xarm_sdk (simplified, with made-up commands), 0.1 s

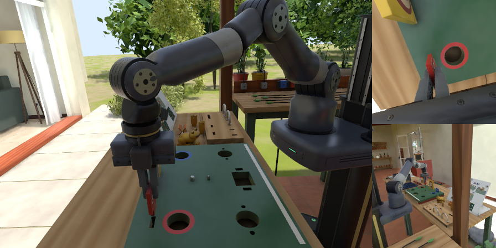R 630 302 120, -1 -1 -100, -99 15 1, 7. Base. Camera 599 677 393, -12 -93 -34, -99 14 -5
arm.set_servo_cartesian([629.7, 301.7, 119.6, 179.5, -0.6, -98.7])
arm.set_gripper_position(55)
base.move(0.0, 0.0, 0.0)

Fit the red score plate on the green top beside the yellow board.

arm.set_servo_cartesian([634.0, 307.2, 104.5, 179.8, -0.3, -98.7])
arm.set_gripper_position(0)
